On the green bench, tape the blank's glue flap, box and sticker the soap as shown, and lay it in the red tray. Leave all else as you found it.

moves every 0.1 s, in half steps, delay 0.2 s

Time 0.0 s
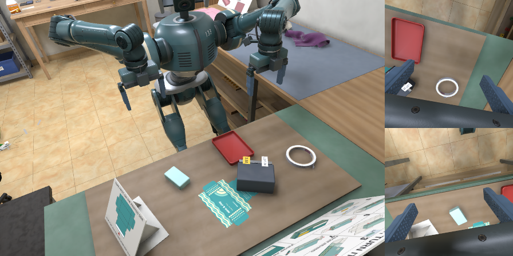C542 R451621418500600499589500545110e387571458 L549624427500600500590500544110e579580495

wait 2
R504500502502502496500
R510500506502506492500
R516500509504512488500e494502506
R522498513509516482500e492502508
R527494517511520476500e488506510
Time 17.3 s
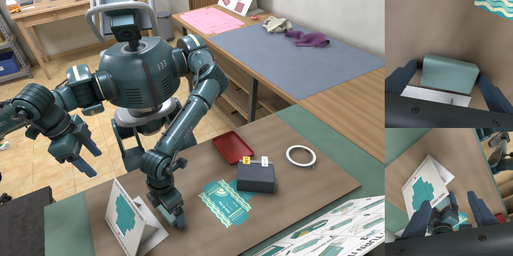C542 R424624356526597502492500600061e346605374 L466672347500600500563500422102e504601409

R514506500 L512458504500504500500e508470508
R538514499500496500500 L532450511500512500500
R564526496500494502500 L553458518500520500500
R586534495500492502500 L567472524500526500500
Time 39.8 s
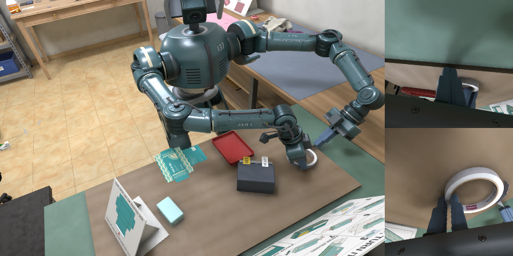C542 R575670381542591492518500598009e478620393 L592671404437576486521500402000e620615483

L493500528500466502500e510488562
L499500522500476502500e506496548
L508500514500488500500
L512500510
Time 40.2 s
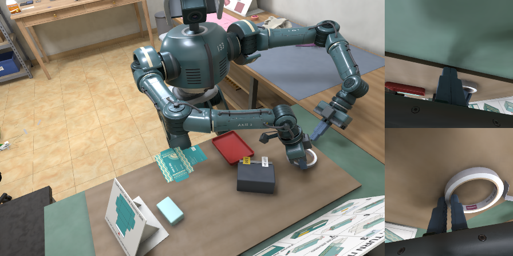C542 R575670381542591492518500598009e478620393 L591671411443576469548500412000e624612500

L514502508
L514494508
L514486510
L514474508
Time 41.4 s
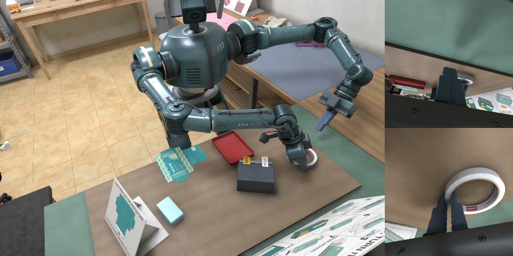C542 R575670381542591492518500598009e478620393 L596663414444577468550500413000e625611507

R482498505500552500500 L500482500
R478498507500562500500e500476500 L500478500
R478498509500566500500 L500476500e498486500
R480498513500568500500 L498472500
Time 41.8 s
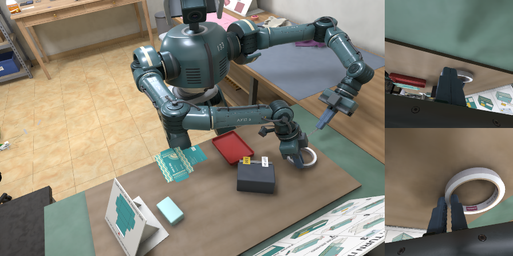C542 R572670382538591481545500589009e477618393 L596661414444577468550500413000e625611507

R481498515500570500500 L498472500
R483500519500568500500 L500474500
R485502519500568500500 L502478500
R487502520500564500500e537494523 L500482500
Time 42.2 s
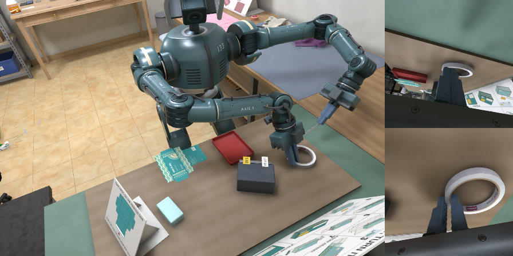C542 R568670384524591465582500557009e480614394 L596655414444577468550500413000e625609507

R491502518500552500500e537494523 L500486500
R496502514500538500500 L500488500
R498502508500520500500
hold
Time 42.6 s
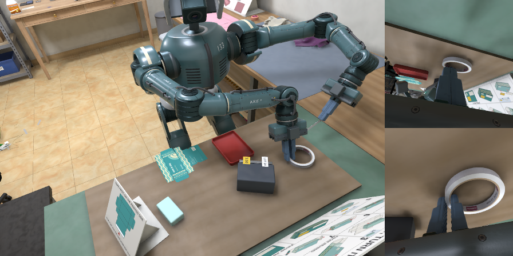C542 R566670388508591458598500519009e487613399 L596651414444577468550500413000e625607507

hold
R500502500500500500518 L504500502
L506500504
L508500504
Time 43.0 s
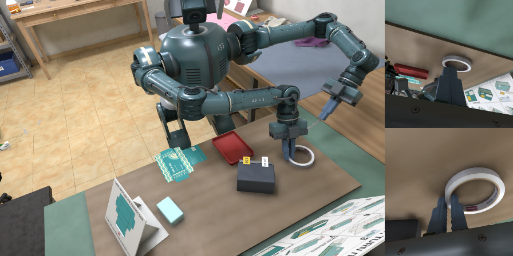C542 R566670389506591458599500513009e489613400 L596651414444577468550500413000e625607507

R500496500 L510500504
R500476500 L510500506
R500456496500496500500 L504500502500498500500
R496452488500480500500 L491498482500490500500
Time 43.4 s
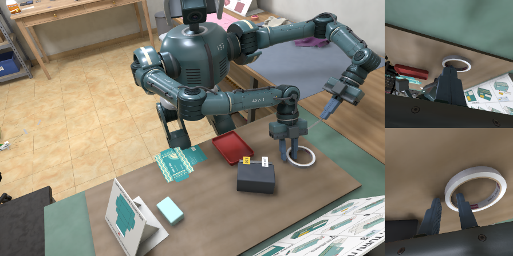C542 R566670389505591458599500513027e489613400 L598651415444577468550500413000e625608508

R491460478502460502500 L477496459500480500500
R487472470502444504500 L468494441500472500500
R485478465502434504500e441488468 L464494433500468500500
R483482465504430504500 L462494429500466500500
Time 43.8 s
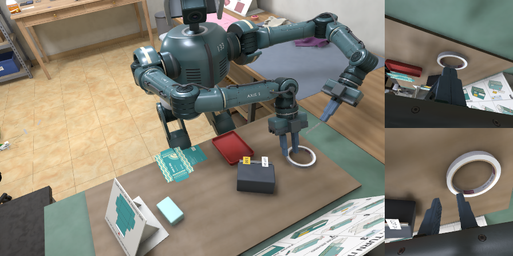C542 R564661386513591460595501532027e485609398 L595650410448577462558500419000e625607507

R483484463504428502500 L462492429500466500500
R483486465502428502500 L462492431498466500500e484466449
R481484465502428504500 L462492431498464500500
R481484465502428504500 L462490431498464500500
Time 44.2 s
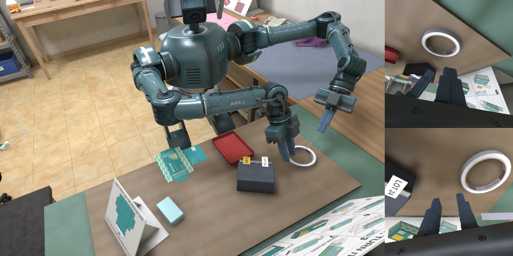C542 R561657378529592473566502575027e472609391 L587649395458577451576500435000e623603497

R481484465502428504500 L462492431500466500500
R479484467502428504500e484506495 L464492431500464500500
R477482467502428502500e494502498 L464492431500464500500
R477484467502428502500 L462492433498466500500
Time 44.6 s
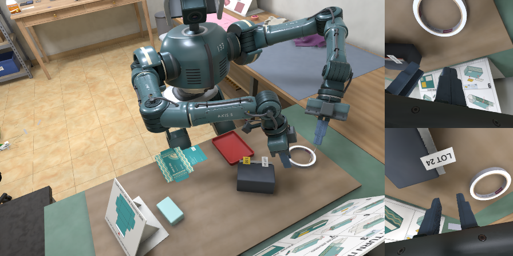C542 R557653371536593491520502598027e464612388 L579647380472577442590500457000e617595485

R479486467502432504500 L464492435498466502500
R483488475500444502500 L472494445500470502500
R487490484500458502500 L479494459500478500500e461490457
R492496490500478502500 L489496478500488500500e481500477
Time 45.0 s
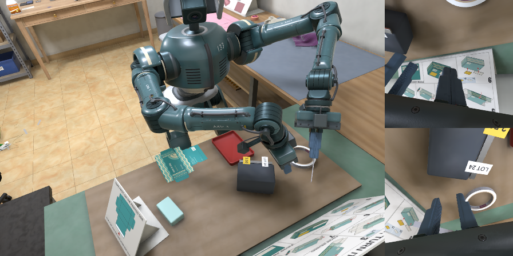C542 R552650364533594511470500596027e466612389 L571646366487576437598500480000e606586471

Le494502492
hold
R500500500498500500500 L498500500
R500500500
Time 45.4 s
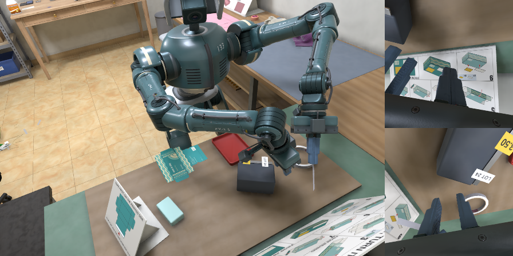C542 R551649363531594515457499590027e469612390 L569645362492577436599500488000e601584465

hold
hold
B495497500
B488491500
B478484500
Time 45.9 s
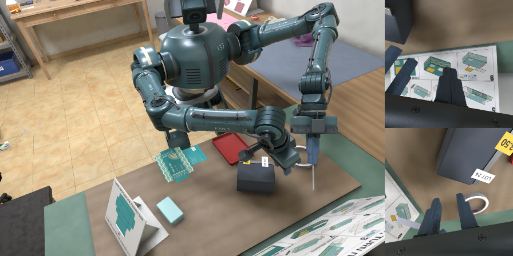C542 R551649363531594515457500590027e469612390 L569645362492577436599500488000e601584465

B470479501
B462474501
B457470501
B452466501
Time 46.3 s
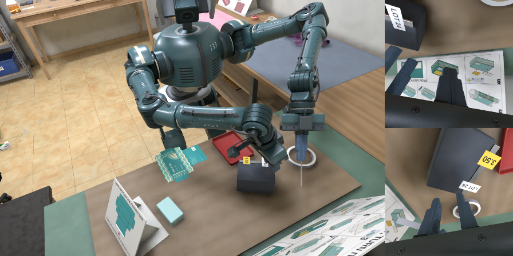C542 R542649368531594515457500590027e460612395 L560646367492577436599501488000e592585470

B450464501
B448464501
B449465501
B451466501
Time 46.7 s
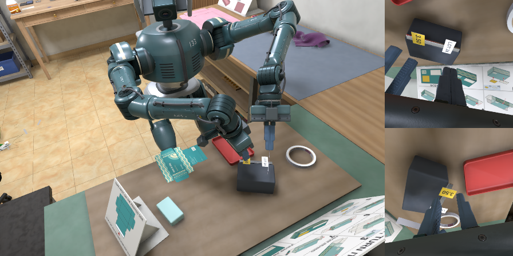C542 R522649380531594515457500590027e440612407 L540645380492577436599500488000e572584482

B455468501
B460472500
B467477500
B475483500
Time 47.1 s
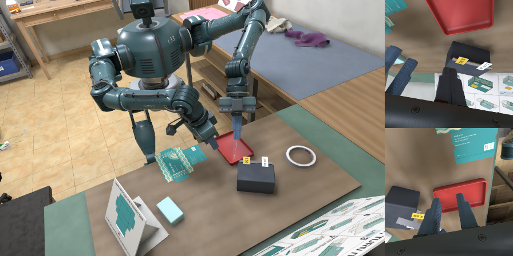C542 R500649393531594515457500590027e418612420 L518645393492577436599500489000e550584496

B483489501
B492495500
hold
hold
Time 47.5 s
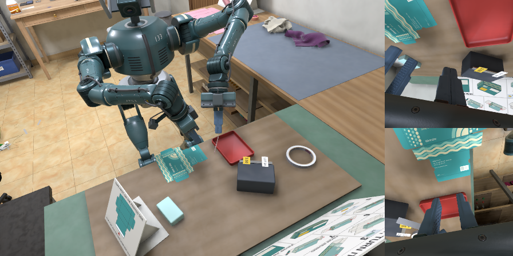C542 R488649400531594515457500590027e406612427 L506645400493577436599500489000e538584503

hold
hold
hold
hold
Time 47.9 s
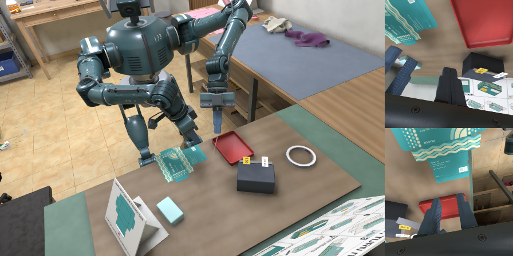C542 R488649400531594515457500590027e406612427 L506645400492577436599500489000e537584503

R500502500500500500474 L498502500504490514500
R500506500 L494506498509480528500
R500508500 L492508498511474540500
R498508500 L490508498512470544500
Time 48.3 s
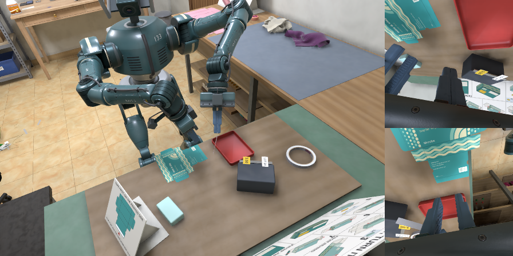C542 R488649401531594515457500590018e406612427 L506646400490577437600507494000e538585503

R498508500 L490508498514468547500
R500510500 L490508496514466547500
R500512498 L490508496512466548500e506516498
R500512500 L488508498512468548500e508518500
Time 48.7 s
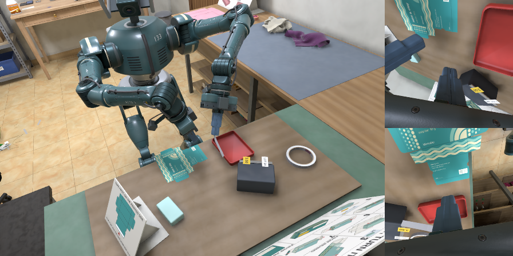C542 R487651401531594515457500590000e405613427 L503647400479578442591538518000e539590502

R498514500 L490506496512468546500
R498514498 L490506496512468546500
R498514498 L490506496512468546500
R500514500 L490506496512468548500
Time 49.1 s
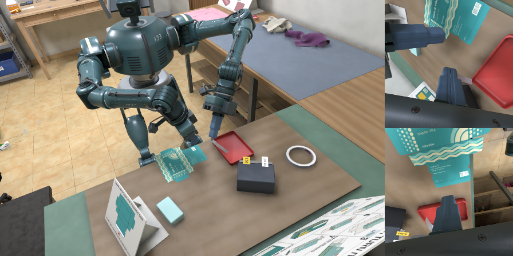C542 R487654401531594515457500590000e405614427 L501649399466575443566562542000e541594501

R500512500 L490504494514468549500
R500510500 L492504494514468547500
R498510500 L492504494512468546500
R498510500 L490506494512468546500
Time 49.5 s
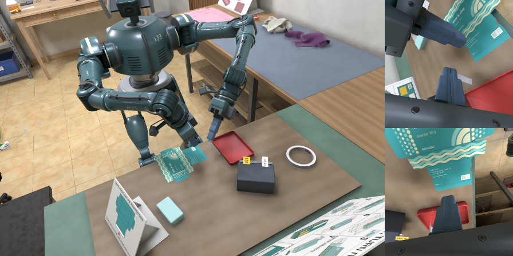C542 R487657400531594515457500590000e404616426 L499650398455567441529574561000e543600502

R500506500 L490506494512468546500e506512504
R500504500 L492504494512468546500e508514506
R500504500 L496502496511472538500e510522506
R500506500 L496502498509480530500
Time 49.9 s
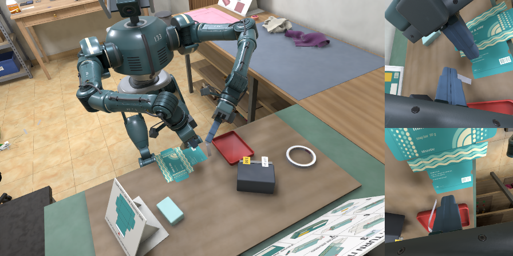C542 R487658400531594515457500590000e404617426 L497651396449556435488570571000e545604503

L498502498503488516500
L498500498502496506500
L500500500
L500500500
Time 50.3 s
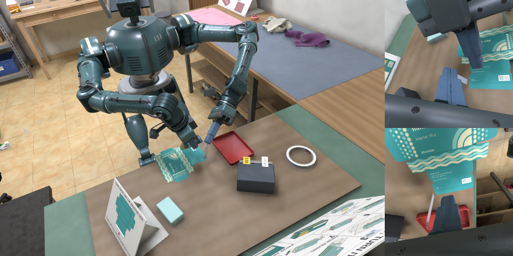C542 R487659400531594515457500590000e404617426 L497651396448551431466562571000e547607504

L500500500498500498500
L502502494488500494500
L502506490476500489500
L504510490471500485500
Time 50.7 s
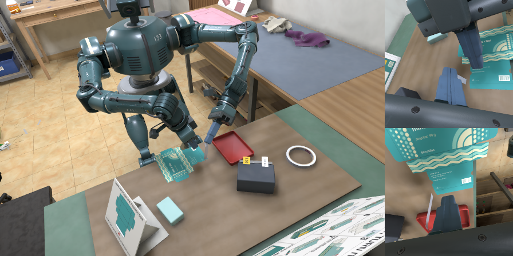C542 R487659400531594515457500590000e404617426 L497651395448550431466563570000e546607504

L504510490469500485500
L502506490469502485500
L502508494471500485500
L496508508480500491500
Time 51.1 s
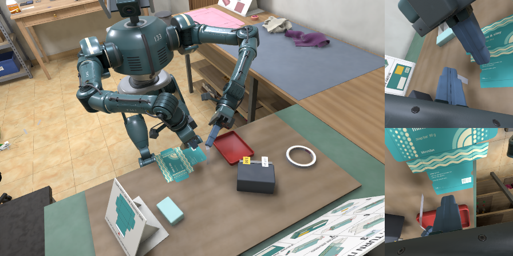C542 R487659400531594515457500590000e404617426 L497653393453539421474579555000e548612505

L489510522
L485510527502500500500
L485512529506500502500
L485514529512500506500
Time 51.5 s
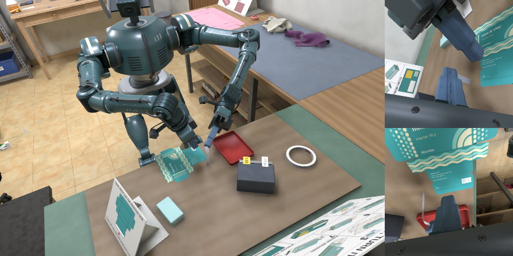C542 R487659400531594515457500590000e404617426 L496655396454532417478586546000e550616507

L487518530518500509500
L487518528522500511500
L485522527526500513500
L489526524528500513500
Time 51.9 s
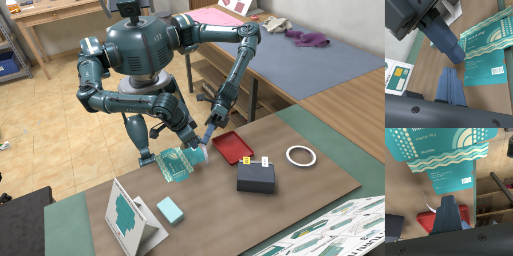C542 R487659400531594515457500590000e404617426 L493658402453538420475580554000e550610509

L489524522528502513500
L491524518520500509500
L493520516512500504500
L492516514506500502500
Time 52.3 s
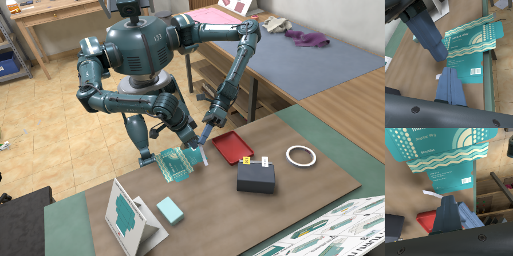C542 R487659400531594515457500590000e404617426 L491663407448548429468566568000e550608509

L494516514504500502500
L494516512
L496514512502500500500
L496508508
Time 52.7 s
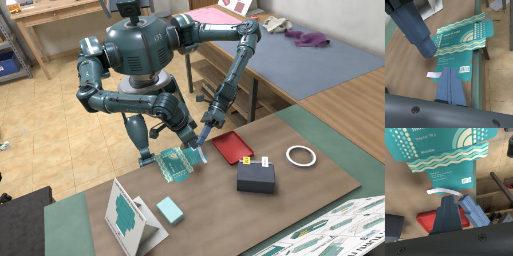C542 R487659400531594515457500590000e404617426 L489667410448550431467562571000e550607509

hold
hold
hold
L498500504502498498500
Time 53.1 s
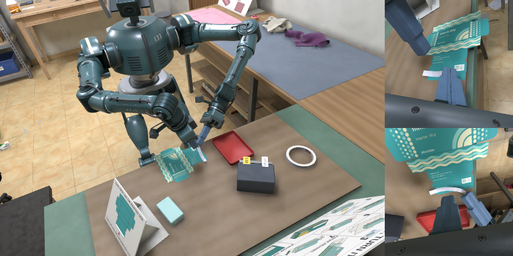C542 R487659400531594515457500590000e404617426 L489668411448551431467562571000e550607509

L498500508502494496500
L496500508502494496500
L496500510502494494500
L496500510502492494500
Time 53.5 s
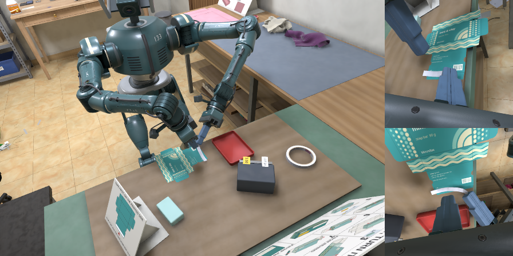C542 R487659400531594515457500590000e404617426 L488668412451552431466562571000e548604508

L498498510502492494500
hold
hold
hold
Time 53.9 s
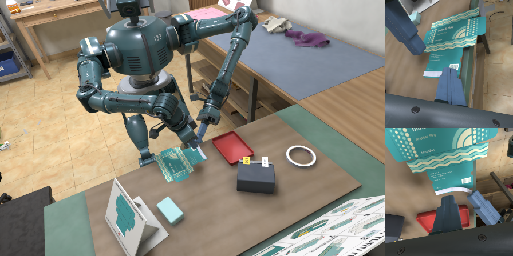C542 R487659400531594515457500590000e404617426 L488668414456555429465562570000e543593505

hold
R512508498506502488500
R524516499513502478500
R528522499517502473500
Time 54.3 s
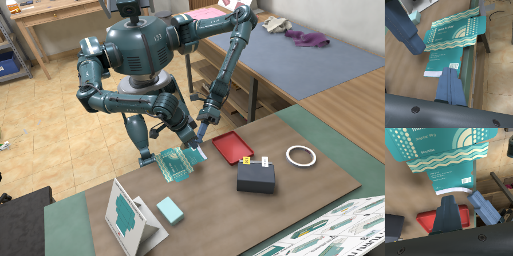C542 R487659400531594515457500590000e404617426 L488668414456555429465562570000e543592505

R530522499517500471500
R530526499517502473500
R528528499515502475500
R516526499509500484500
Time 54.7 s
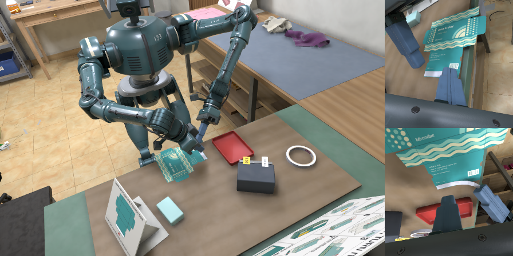C542 R493664400550583525457498590000e403625426 L488668414456556429465562570000e543592505

R506522498504500494500
R502516500
R500514500
R498510500
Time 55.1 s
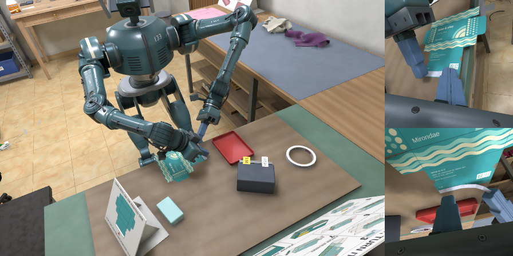C542 R496669400557576530458496591000e404631428 L488668414456556429465562570000e543592505

R500510500
R500510500
R500512500
hold
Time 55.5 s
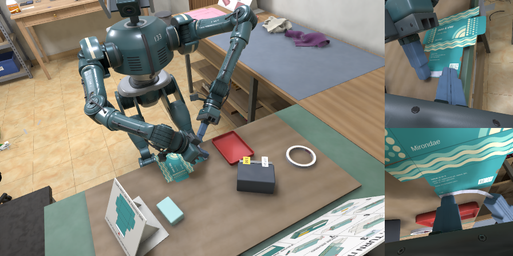C542 R496671400557576530458496591000e404632428 L488668414456555429465562570000e543592505

hold
hold
R500512500
hold
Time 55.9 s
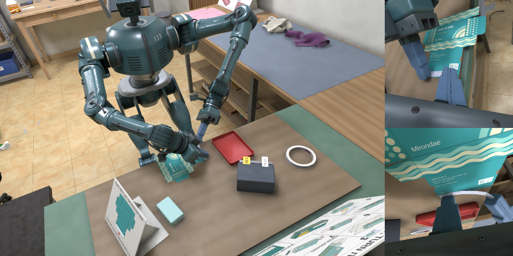C542 R496671400558576530458497591000e404632428 L488668414456556429465562570000e543592505

hold
hold
hold
hold
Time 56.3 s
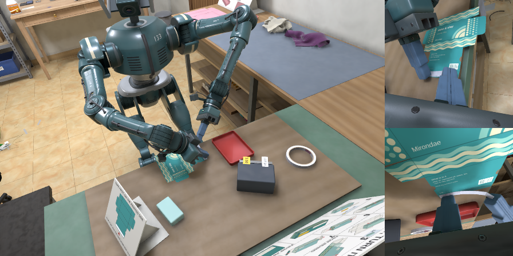C542 R496671400558576530458497591000e404632428 L488668414456556429465562570000e543592505

R500516500 L500502500500500500510
R500520500 L500502500500500500507
R500522500
R500526500 L500502500
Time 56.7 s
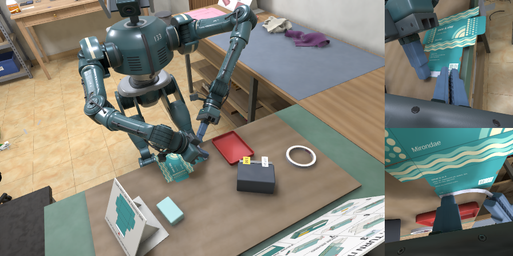C542 R496671400558576530458497591000e404632428 L488668415456556429465562570009e543592505

R500526500498500502500 L498500510
R500526500496500502500e492504500 L493496524
R500526502494500502500 L497482532500502500500
R500526502494500502500 L503472530496508496500
